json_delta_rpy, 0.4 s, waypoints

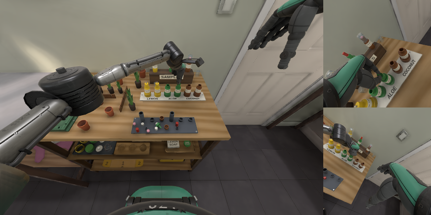R 421 -274 350, 0 -1 -100, 100 0 0, 96, tips 15 -12 123, 21 106 124, 4 106 125, -13 107 122, -28 104 102. L 641 -98 108, 2 -1 -100, -92 38 -2, 0, tips 15 -38 122, 17 -55 124, 6 -44 64, -10 -41 57, -22 -41 52. Base. Head 0 42. Camera 128 1 465, 66 0 -75, 0 -100 0

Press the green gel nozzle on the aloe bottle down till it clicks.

{"right": {"position": {"x": 4.0, "y": -0.9, "z": -0.8}, "rotation": {"roll": 0.1, "pitch": 0.2, "yaw": 0.0}}, "left": {"position": {"x": -0.9, "y": 1.1, "z": -0.6}, "rotation": {"roll": 0.7, "pitch": 1.4, "yaw": 0.0}, "thumb": {"thumb_x": 1.8, "thumb_y": -9.0, "thumb_z": -2.8}, "index": {"index_x": 1.7, "index_y": 9.4, "index_z": -3.9}, "middle": {"middle_x": 0.0, "middle_y": -1.0, "middle_z": -1.3}, "ring": {"ring_x": -0.7, "ring_y": -2.6, "ring_z": -1.5}, "little": {"little_x": 0.0, "little_y": -1.0, "little_z": -1.0}}, "base": {"forward": 0.0, "left": -0.1, "turn_left": 0.0}}
